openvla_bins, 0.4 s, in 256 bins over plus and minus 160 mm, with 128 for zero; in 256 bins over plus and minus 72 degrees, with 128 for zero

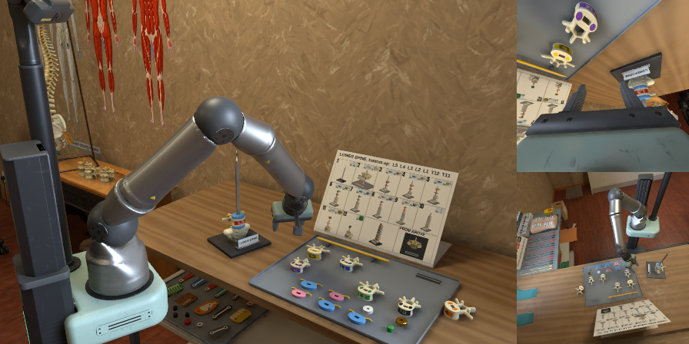R 86 164 1432, -10 54 83, -98 6 -16, 63. Base. Camera 754, -1 -94 -33

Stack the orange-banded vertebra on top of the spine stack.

185 141 95 128 155 138 147 128 128 128
